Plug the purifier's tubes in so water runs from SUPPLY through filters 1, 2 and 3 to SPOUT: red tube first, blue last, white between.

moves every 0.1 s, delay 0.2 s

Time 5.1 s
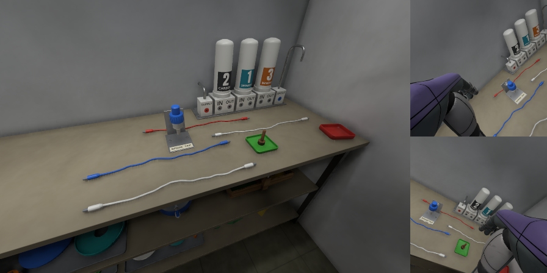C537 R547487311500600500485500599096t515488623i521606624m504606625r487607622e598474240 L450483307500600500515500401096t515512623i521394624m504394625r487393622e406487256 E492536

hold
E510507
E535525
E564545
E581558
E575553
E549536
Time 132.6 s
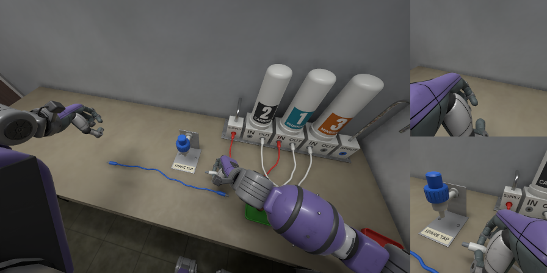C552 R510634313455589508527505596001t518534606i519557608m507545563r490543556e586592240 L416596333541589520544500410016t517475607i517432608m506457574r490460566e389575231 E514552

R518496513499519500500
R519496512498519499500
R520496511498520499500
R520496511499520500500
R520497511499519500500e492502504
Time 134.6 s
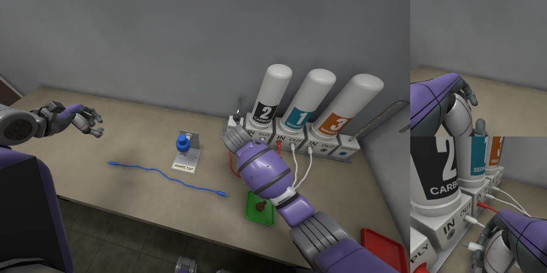C552 R545640343493590542598514487001t518534606i519556608m507545563r490543556e556595258 L416596333541589520544500410016t517475607i517432608m506457574r490460566e389575231 E514552

R501502502500505500500t502515492i503486491
hold
R500500500
hold
R500500504500501500500
R502498511499503500500
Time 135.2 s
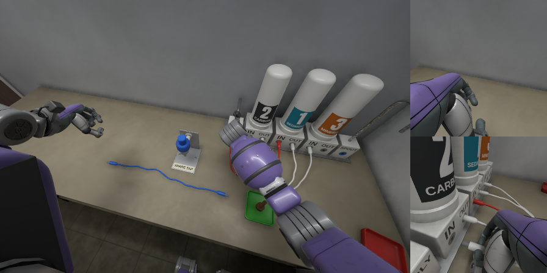C552 R546641344497590543596514477001t518534606i518556608m507545562r490543556e552594261 L416596333541589520544500410016t517475607i517432608m506457574r490460566e389575231 E514552

R502497514499503500500
R502499511e500490513
R502500507e504492509
R502499505e504494507
R501500503e502496505
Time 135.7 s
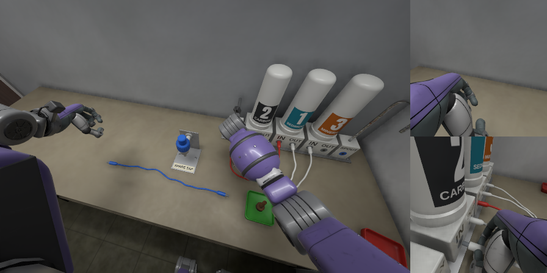C552 R547641349498591542595514474001t518534606i518556608m507545562r490543556e551589267 L417596333541589520544500410016t517475607i517432608m506457574r490460566e389575231 E514552

R500500502e501498503
hold
Rt502517490i504483488m500500501
Rt502520488i504480486
R501500502502501500500t503524484i506477482
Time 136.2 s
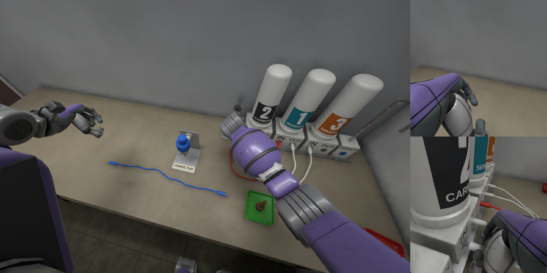C552 R547641351498591542595514474001t518534606i518556608m507545562r490543556e552588268 L416596333541589520544500410016t517475607i517432608m506457574r490460566e389575231 E514552

R501500505505502499500t503527482i506475480
R501500507507502498500t505529479i507473477
R501499508507502498500
R500499508505502498500t505528479i507473476
R501498510504502498500i507472476
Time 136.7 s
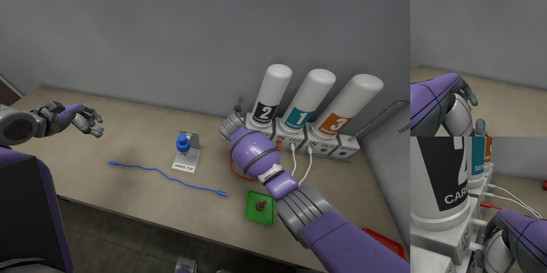C552 R547641352501587549595514472001t517535606i518557608m507545563r490543556e551589268 L416596333541589520544500410016t517475607i517432608m506457574r490460566e389575231 E514552

R500497511503502499500e498491510
R498497512501502500500e497488513
R500497512e498490511
R504497511501498500500
R504498509501497500500
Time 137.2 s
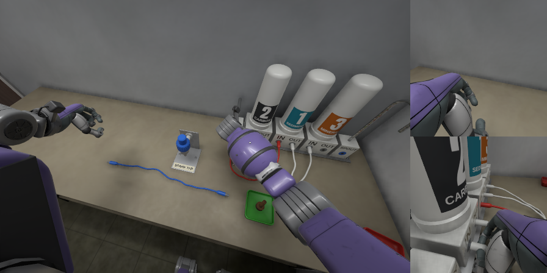C552 R547641355505586551594514468000t515538605i518559608m507545563r490543556e550586271 L416596334541589520544500410016t517475607i517432608m506457574r490460566e389575232 E514552

R501497510501499500500
R500497511500501500500e497491510
Re498491509
hold
hold
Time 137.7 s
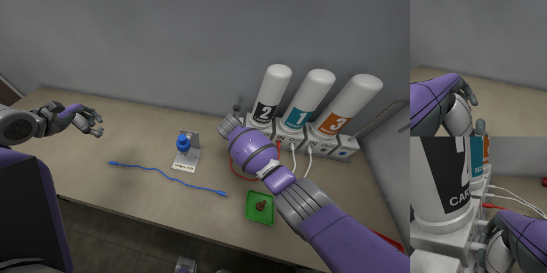C552 R548640355505586551594514468000t514538604i518560608m507545563r490543556e551585272 L416595333541589520544500410016t517475607i517432608m506457574r490460566e389575232 E514552

hold
R500498507 L507508497500503500500
R499498505 L514517493500506500500
R499499502 L521524488500509500500
R499499500t506520487i506475484 L525528485500511500500
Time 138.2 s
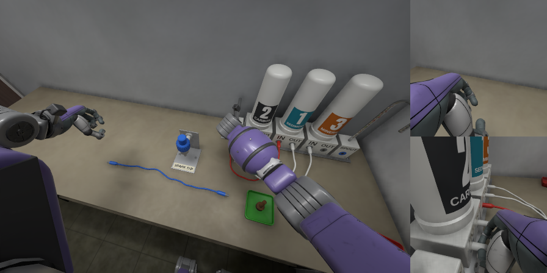C552 R548640355505586551594514469000t514538604i518560608m507545563r490543556e551586271 L419599332541589519540500409016t517475607i517432608m506457574r490460566e390576230 E514552

Rt502507496i502490496 L529532482499512500500
R498498500500500500500t499500499i500500501 L531534480500512500500
R498491497t499499499i500501500 L532535479500513500500
R497485492t499499499i499502499 L532535479500513499500
R493482482500498502500t500497500i500501499 L529532480500513499500
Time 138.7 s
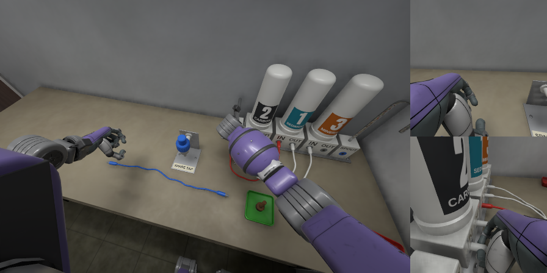C552 R547639354505585552594514469001t514537604i518561610m507545563r490543556e552587270 L435616321544589509520500402016t517475607i517432608m506457574r490460566e394579222 E514552

R488484472499496504500t501493501i500505499m500499503r500499502 L526528483500512500500
R483486464498491507500t502490502i499507500m500499507r500499505e521516475 L521522487500511500500
R477488460498487510500t502492502m500498507r500499505e522515471 L516517490500509500500
R472490457497485512500t502496501m500499507r500499506e519515469 L509509494500506500500
R469492457497485513500i500500499r500499505e513513471
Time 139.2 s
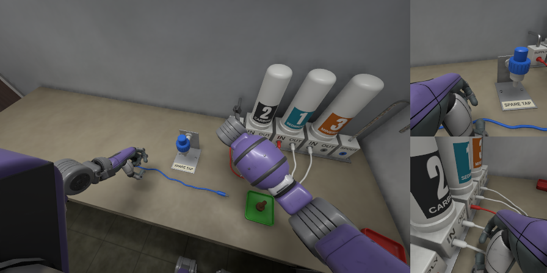C552 R538630336486586549595525483014t516527606i517568608m507543570r490541561e562594259 L448630312545589499497500400016t517475607i517432608m506457574r490460566e395580220 E514552

R468494458497485513500t501499500m500500503r500499504e510512472
R466495457497484513500e508511473
R466497458497484513500r500500501e505510474
R466498459497484513500r500500501e503508475 L500500500
R465498460497485513500e502507476
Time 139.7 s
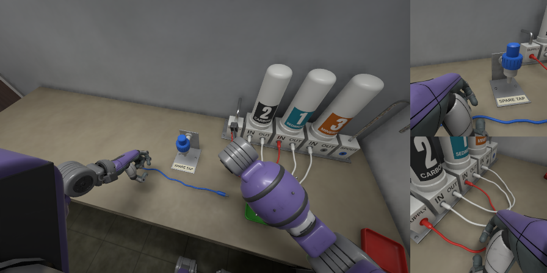C552 R521627315457582538589544505015t517526606i517568607m507543574r490540565e567600243 L449630312545589499496500400016t517475607i517432608m506457574r490460566e395579220 E514552

R464500461497485513500e502506477
R466500463497484513500e502504479
R470500467497484513500e504503481
R477501475497486511500e505501485
R482501481498489510500e505500489
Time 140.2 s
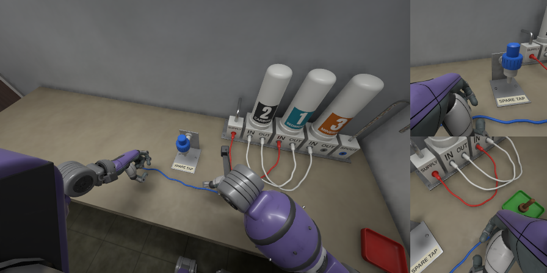C552 R502626294431570518572564526015t517526606i517568607m507543574r490540566e568603232 L449630312545589499497500400016t517475607i517432608m506457574r490460566e395579220 E514552

R490500490499494506500
hold
hold
hold
hold
hold
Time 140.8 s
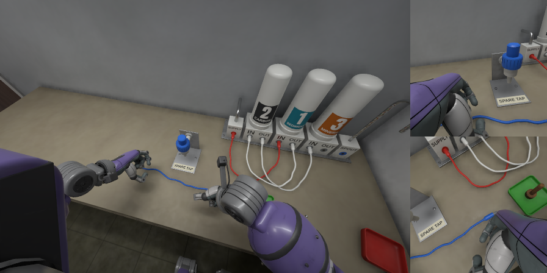C552 R497626289424564509563571531015t517526606i517568607m507543574r490540566e570603229 L449630312545589499497500400016t517475607i517432608m506457574r490460566e395579220 E514552

L500500501
L501500501
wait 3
B499498498
B497494493
B493488487
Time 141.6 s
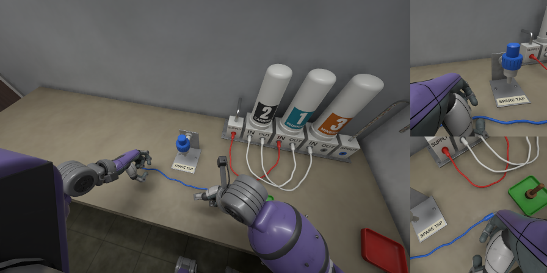C552 R497626289424564509563571531015t517526606i517568607m507543574r490540566e570603228 L449630312545589499497500400016t517475607i517432608m506457574r490460566e395580221 E514552

B488481480
B485475474
B482471469
B480468465
B479467463
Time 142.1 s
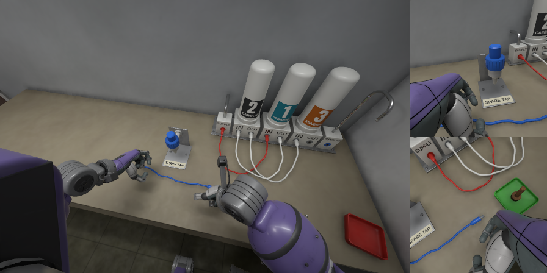C552 R497626289424564509563571531015t517526606i517568607m507543574r490540566e571603226 L449630312545589499496500400016t517475607i517432608m506457574r490460566e397580221 E514552

B478466461
B479466462
B480468464
B482471469
B485475473
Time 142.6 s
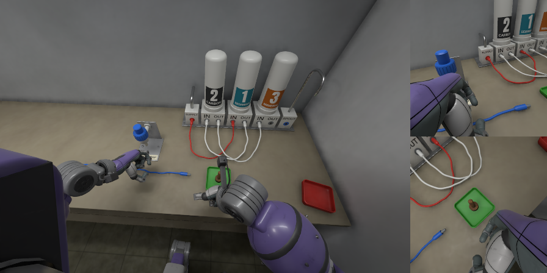C552 R497626289424564509563571531015t517526606i517568607m507543574r490540566e571603227 L449630312545589499497500400016t517475607i517432608m506457574r490460566e396580221 E514552

B488480478
B491486484
B495492491
hold
hold
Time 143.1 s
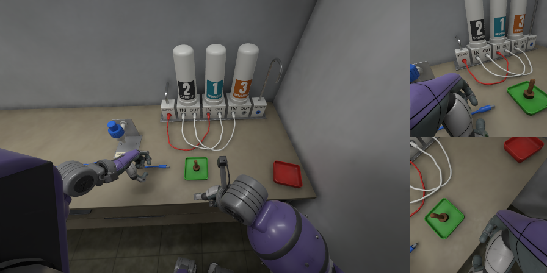C552 R497626289424564509563571531015t517526606i517568607m507543574r490540566e569603229 L449630312545589499497500400016t517475607i517432608m506457574r490460566e395580221 E514552

hold
hold
hold
hold
hold
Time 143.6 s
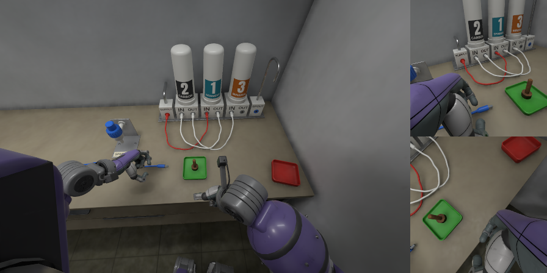C552 R497626289424564509563571531015t517526606i517568607m507543574r490540566e570603229 L449630312545589499497500400016t517475607i517432608m506457574r490460566e395580221 E514552

L500506510
L500513519500499500500
L500520519500498500500
L501522512
L501515506
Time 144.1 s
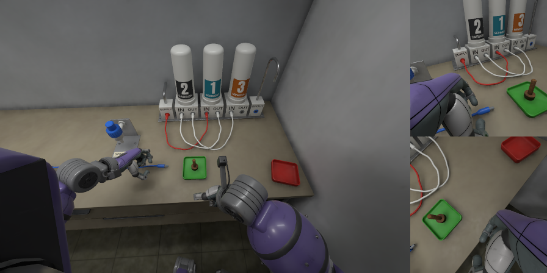C552 R497626289424564509563571531015t517526606i517568607m507543574r490540566e570603229 L449634317545589499497500400016t517475607i517432608m506457574r490460566e397583226 E514552

L500505502
hold
hold
hold
hold
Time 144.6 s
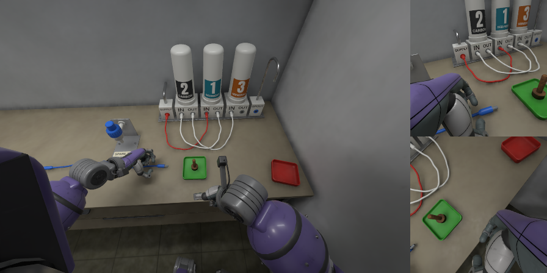C552 R497626289424564509563571531015t517526606i517568607m507543574r490540566e570603229 L449639320545589500498500400016t517475607i517432608m506457574r490460566e398585227 E514552

L499500500
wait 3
L505509508
L510517515499500500500
L511519514
L508517508
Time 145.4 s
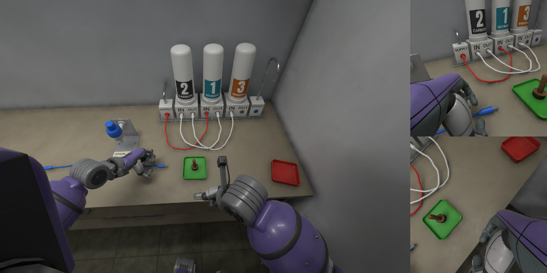C552 R497626289424564509563571531015t517526606i517568607m507543574r490540566e570603229 L451643323545589499498500400016t517475607i517432608m506457574r490460566e400587231 E514552

L505514503
L502510501
L501506500
L500502500
Lt500498500i500503500
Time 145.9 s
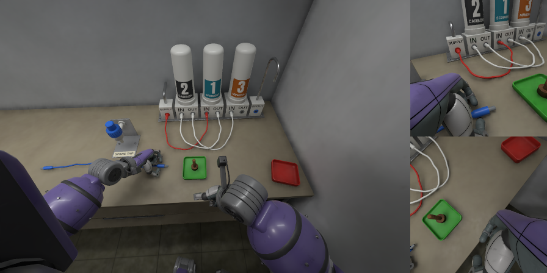C552 R497626289424564509563571531015t517526606i517568607m507543574r490540566e570603229 L453649325545589499498499400016t517475607i517432608m506457574r490460566e403590233 E514552

Lt500496500i500505500
hold
Lt500496500i501505500
Li501505500
Lt499498500
Lt499497500i500505500
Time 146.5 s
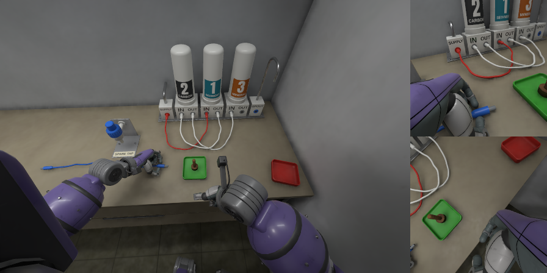C552 R497626289424564509563571531015t517526606i517568607m507543574r490540566e570603229 L453649325545589499498500400009t518471606i518438608m506457574r490460566e403591233 E514552

Lt499497500i500505500
Lt499496500
Lt500498499i501502499
Lt500493496i501506496m500500497r500499498
Lt501488494i502511493r500500497
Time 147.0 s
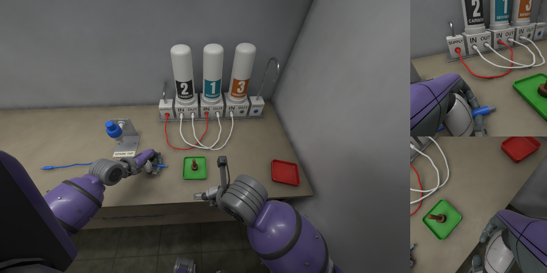C552 R497626289424564509563571531015t517526606i517568607m507543574r490540566e570603229 L453649325545589499498500400003t518468607i518443608m506457574r490460566e404591233 E514552

Lt501487493i502512492m500500497r500500497
Lt501487494i503514493m500500497r500500497
Lt501489495i502512494m500500497r500500497
Lt501490496i499511495m500500497r500500497
Lt501489495i502512494m500500497r500499497
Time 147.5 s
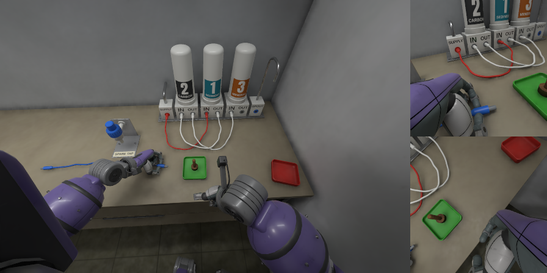C552 R497626289424564509563571531015t517526606i517568607m507543574r490540566e570603229 L453649325545589499498499400001t518466606i520443607m506457570r490460562e404591233 E514552

L500500500t502484491i504515490m500500497r500499497
L500493500500499500500t503475483i505523482m500500497
L500484500500497500500t504472480i504526478m500500497r500499498
L500474501500491500500t504475483i506524482
L500467502500484500500t503479487i505521486m500500497r500499498
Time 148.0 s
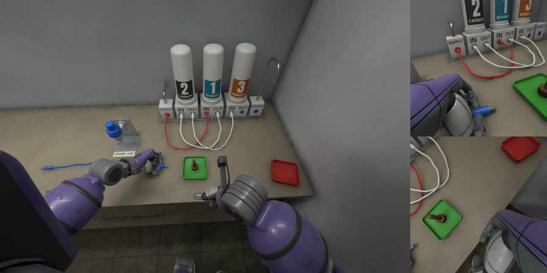C552 R497626289424564509563571531015t517526606i517568607m507543574r490540566e570603229 L453647325545589499499499400000t518465606i519444607m507456565r490459557e404591232 E514552

L498461505500480500500t503483490i504518489m500499498r500499498
L497458508500480500500t503482489i504518488
L496458511500480500500t503479486i505521485m500498500r500499500
L496463513500480500500t503476484i505523482m500499500
L497472512500483500500t504474482i506525480
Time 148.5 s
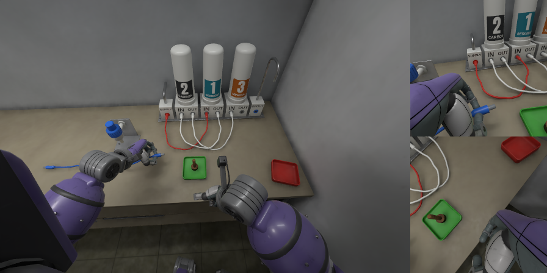C552 R497626289424564509563571531015t517526606i517568607m507543574r490540566e570603229 L452627328544589513530499405001t518465606i519444608m507456562r490457555e416598228 E514552

L497480510500486501500t504472479i507527477
L498490506500492501500t504473480i506526478
L500497502500497500500t503477484i505523482m500500499r500500499
Lt503481488i505520486m500499498r500499498
Lt502485491i503517489
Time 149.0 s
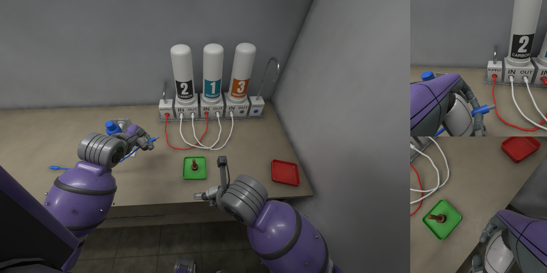C552 R497626289424564509563571531015t517526606i517568607m507543574r490540566e570603229 L450616333539589524553500415001t518465606i519443608m507455562r490457555e423602234 E514552

L500500500t502487493i503515491m500499500r500499500
Lm500501501r500500501
hold
hold
B500500498
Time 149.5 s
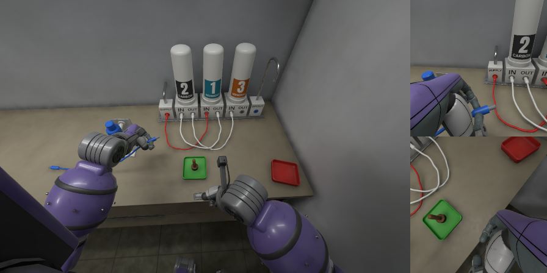C552 R497626289424564509563571531015t517526606i517568607m507543574r490540566e570603229 L450616333539589524553500415002t518466606i519444608m507455561r490456555e423602234 E514552

B502500490
B503499479
B505497467
B506496457
B507496448
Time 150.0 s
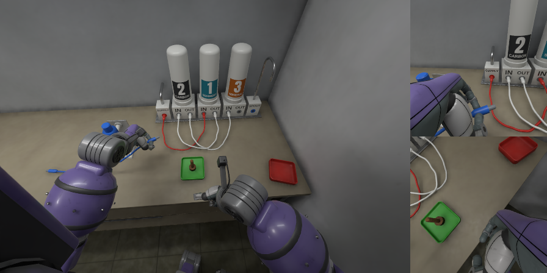C552 R497626289424564509563571531015t517526606i517568607m507543574r490540566e570603229 L450616333539589524552500415002t518466606i519444608m507455561r490456555e423602234 E514552

B508496440
B510495433
B510494428
B511494423
B511494420
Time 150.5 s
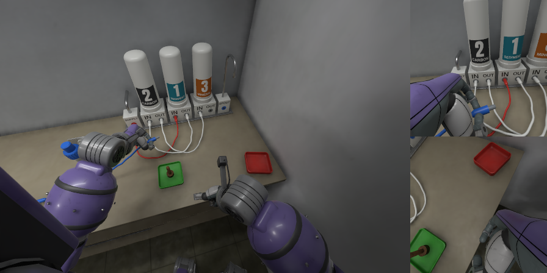C552 R497626289424564509563571531015t517526606i517568607m507543574r490540566e571603227 L450616333539589524552500415002t518466606i519444608m507455561r490456555e424602236 E514552

B511494420
B511494421
B511494422
B510494428
B509495435
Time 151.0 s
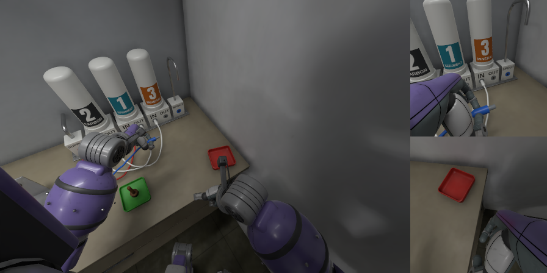C552 R497626289424564509563571531015t517526606i517568607m507543574r490540566e571603227 L450616333539589523552500415002t518466606i519444608m507455561r490456555e424602236 E514552

B508495441
B507496449
B506497458
B504498469
B503499480
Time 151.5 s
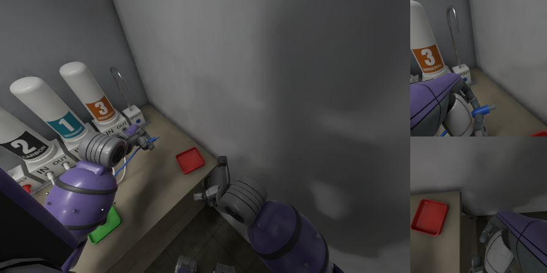C552 R497626289424564509563571531015t517526606i517568607m507543574r490540566e570603228 L450616333539589523553500415002t518466606i519444608m507455561r490456555e424602235 E514552

B501499491
hold
hold
hold
hold
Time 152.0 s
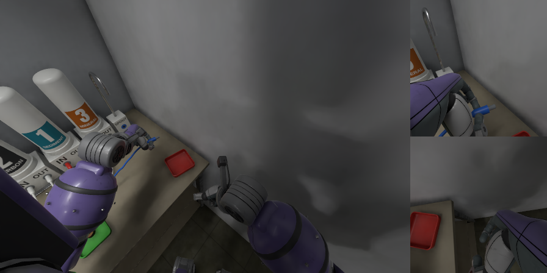C552 R497626289424564509563571531015t517526606i517568607m507543574r490540566e570603229 L450616333539589524552500415002t518466606i519444608m507455561r490456555e423602234 E514552

hold
hold
L494503500500497500500
L486506501501493501500
L479509501501488501500
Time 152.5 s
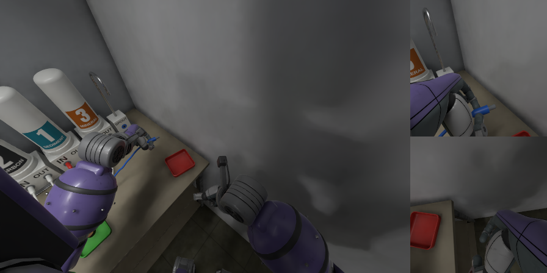C552 R497626289424564509563571531015t517526606i517568607m507543574r490540566e570603229 L449617333538589525555500416002t518466606i519444608m507455561r490456555e423602233 E514552

L475511501500485501500
L472513502500483501500
L471513503501482502500
L472513503500481502500e510503500
L472512503500481502500t502483490i504517488m500500501r500501501e500501504
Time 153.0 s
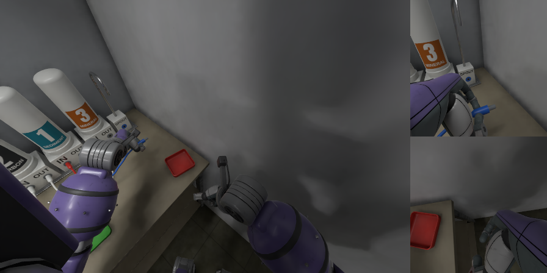C552 R497626289424564509563571531015t517526606i517568607m507543574r490540566e570603229 L436623335529589534575502433002t518466606i519444608m507455561r490456555e430604230 E514552

L473511504500481502500t503480488i505520486e502502507
L476510504500481501500t502484491i504517489e503502510
L479509505500481501500t502484492i504516490e502501513
L481508505500481502500t501486493i503514491e506502516
L483506506499481502500e509503519
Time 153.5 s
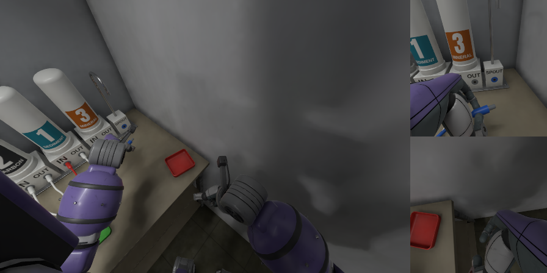C552 R497626289424564509563571531015t517526606i517568607m507543574r490540566e570603229 L421629337513590542593503463002t518466606i519444608m507455562r490457556e431605234 E514552

L487504507499481501500t502484492i504516490e504502522
L490503507499481501500t502486493i503515491e506501524
L491503507499481501500e511501525
L493504508499481501500e506499526
L492505507500481501500e504498526
